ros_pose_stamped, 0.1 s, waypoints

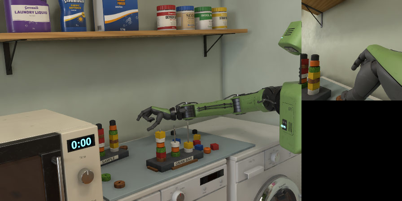R 595 -461 134, 79 21 -58, 59 -52 62, 37, tips 15 11 124, 15 82 125, 6 44 74, -10 40 66. Base. Camera 785 1086 508, -14 -98 -17, -99 15 -5
pose: {position: {x: 0.5951, y: -0.4612, z: 0.1338}, orientation: {x: 0.754, y: 0.469, z: 0.440, w: 0.135}}
gripper: {position: 0.0371}
thumb: {thumb_x: 0.0147, thumb_y: 0.0110, thumb_z: 0.1243}
index: {index_x: 0.0148, index_y: 0.0822, index_z: 0.1252}
middle: {middle_x: 0.0063, middle_y: 0.0439, middle_z: 0.0738}
ring: {ring_x: -0.0098, ring_y: 0.0404, ring_z: 0.0659}
base: {forward: 0.0000, left: 0.0000, turn_left: 0.000}

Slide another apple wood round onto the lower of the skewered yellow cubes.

pose: {position: {x: 0.6249, y: -0.5194, z: 0.1538}, orientation: {x: 0.838, y: 0.299, z: 0.405, w: 0.210}}
gripper: {position: 0.0372}
thumb: {thumb_x: 0.0147, thumb_y: 0.0118, thumb_z: 0.1243}
index: {index_x: 0.0149, index_y: 0.0824, index_z: 0.1249}
middle: {middle_x: 0.0063, middle_y: 0.0439, middle_z: 0.0739}
ring: {ring_x: -0.0098, ring_y: 0.0404, ring_z: 0.0660}
base: {forward: 0.0005, left: 0.0000, turn_left: 0.000}
